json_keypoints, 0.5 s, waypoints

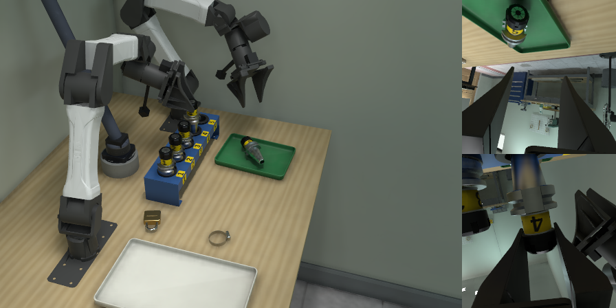R 162 127 154, 92 17 -35, -19 98 -1, 33. L 298 247 128, 51 -46 -73, 67 74 1, 54. Camera 577 -950 851, -22 77 -60, 96 28 2
{"right": {"points": [51.9, 106.0, 196.2, 167.4, 100.4, 154.6, 157.5, 152.9, 154.1]}, "left": {"points": [236.9, 302.2, 215.0, 323.5, 275.0, 128.1, 273.5, 219.9, 127.4]}}

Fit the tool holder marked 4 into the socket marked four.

{"right": {"points": [52.5, 106.2, 167.9, 166.4, 105.4, 124.4, 158.4, 147.9, 124.3]}, "left": {"points": [236.9, 302.5, 214.9, 323.2, 275.3, 127.8, 273.2, 220.1, 127.2]}}
